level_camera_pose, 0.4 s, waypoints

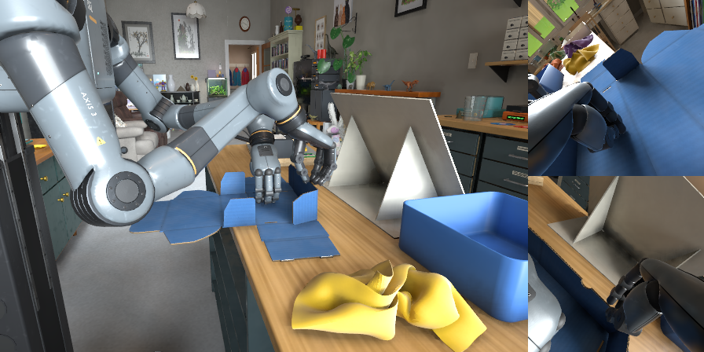R 108 208 723, 1 100 1, 94 -1 35, 2, tips 18 33 121, 24 53 125, 6 51 123, -13 53 121. L -9 280 779, 0 100 -1, -22 1 98, 0, tips 13 -47 119, 23 -44 121, 6 -54 122, -13 -51 121. Base. Camera 1096, 0 27 96, 100 1 0
R527552431501600501594499535002t500500500i500500500m500500500r500500500 L498570445500600499478501598000t500500500i500500500m500500500r500500500 B500500500

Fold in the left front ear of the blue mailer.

R527547429507599509586490550052t499473502i503527499m500529500r497523500 L498573446500600500478500598000t508475486i499515492m500508497
